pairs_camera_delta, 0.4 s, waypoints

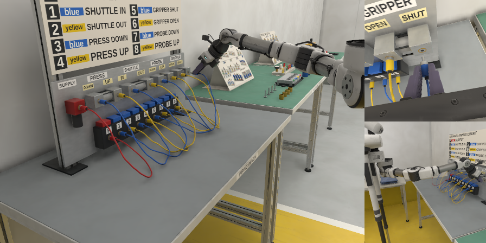R 67 -233 1456, -58 56 59, 53 -29 80, 13. Base. Camera 488, -3 -94 -33

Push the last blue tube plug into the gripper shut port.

position x=-2 y=-2 z=+1 rotation rx=+0.2 ry=+0.1 rz=+0.0 grip=-13 | base forward=+0 left=+0 turn_left=+0.0
